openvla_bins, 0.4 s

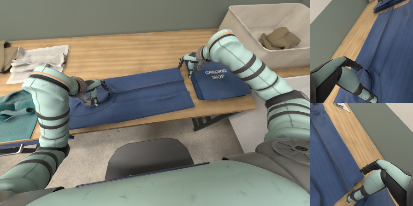R 150 -159 515, 0 48 88, -52 -75 41, 67, tips 12 2 106, 18 80 107, 3 84 106. L -234 -32 456, -5 52 86, -21 83 -51, 76, tips 13 5 105, 18 -82 106, 4 -85 105. Base. Head -9 54. Camera 1290, 3 -42 -91

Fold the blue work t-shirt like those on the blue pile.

124 116 133 131 109 94 232 128 129 128 128 127 127 128 125 127 164 109 127 134 147 165 213 128 130 128 128 128 128 128 130 128 128 128 128 128 128
